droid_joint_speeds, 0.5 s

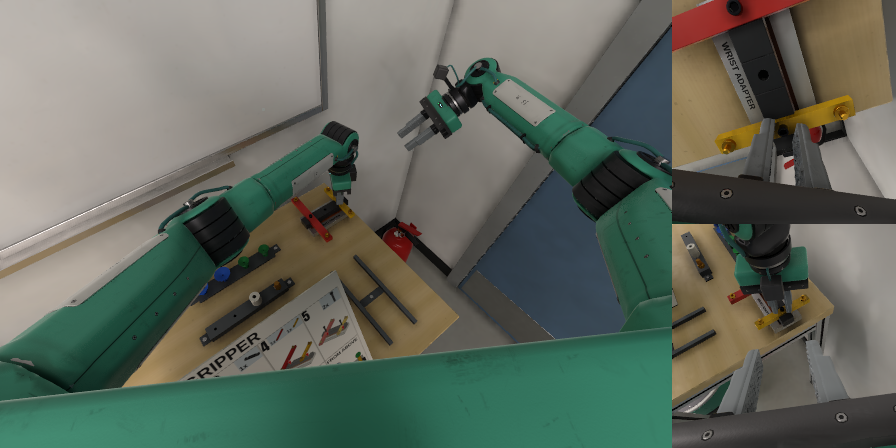R joints 67 36 -65 52 -61 84 -91, 727 -251 229, -11 76 -64, 99 15 1, 40. L joints 60 -9 -66 38 -131 82 136, 694 -76 60, 0 0 -100, 100 4 0, 18. Torso joints 802. Base. Camera 129 -10 742, 57 -6 -82, -10 -99 0

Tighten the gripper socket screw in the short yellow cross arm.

[0.00, 0.00, 0.00, 0.00, 0.00, 0.00, 0.00, 0.64, 0.00, -0.01, 0.00, -0.01, 0.00, 0.00, 0.09, 1.00, 0.000, 0.000, 0.000, 0.000]
